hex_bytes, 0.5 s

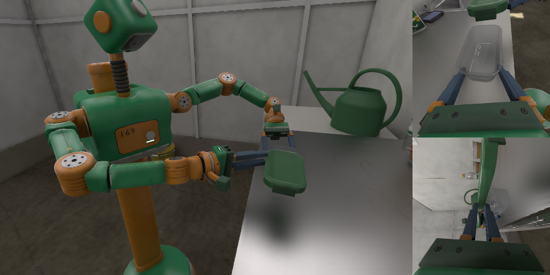R 135 295 492, 92 12 38, -13 99 2, 15. L 232 378 617, -6 54 -84, -100 2 9, 74. Camera 1307, -1 43 91, 100 3 0

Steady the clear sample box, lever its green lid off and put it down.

A51A5F6C86547DE92FFFF7F9801800800800800000
